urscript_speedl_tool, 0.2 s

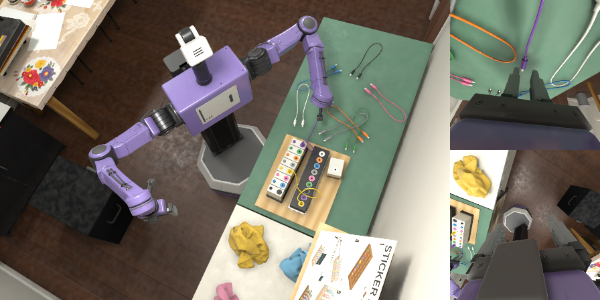R -453 1281 264, 0 100 0, -98 0 -17, 94. L 218 1620 867, 16 91 39, -93 0 38, 25. Base. Camera 2490, -15 92 36, 99 17 0

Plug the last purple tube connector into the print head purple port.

speedl(in_tool([0.000, 0.000, 0.000, 0.00, 0.00, 0.00]), a=5) # right
rq_move(0) # right
speedl(in_tool([0.032, -0.007, 0.054, 0.06, -0.34, 0.05]), a=5) # left
rq_move(188) # left
set_base([0.000, 0.000, 0.00])
